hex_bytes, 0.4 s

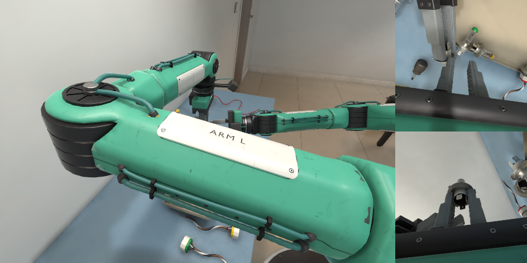R 40 420 564, -99 10 7, 7 90 -44, 20. L 20 382 537, 4 100 2, -26 3 -96, 20. Camera 1353, -1 62 79, 100 1 0

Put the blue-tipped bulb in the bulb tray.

8287F97DC73F906B5BFF38E18E288B848889BC1D0A
